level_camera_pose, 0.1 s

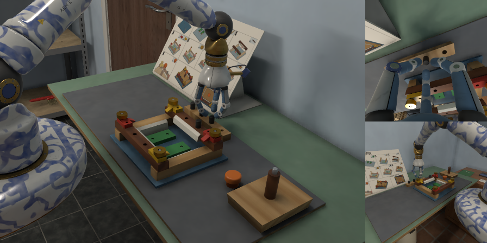R 104 539 971, 1 100 -1, -31 0 -95, 22, tips 0 -19 147, 16 10 146, -17 9 147. Base. Camera 609, 2 51 86, 100 -3 0
R526635493501600499469500405022t500500500i500500500m500500500 B500500500

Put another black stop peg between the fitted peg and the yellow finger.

R526638493501600499469500405022
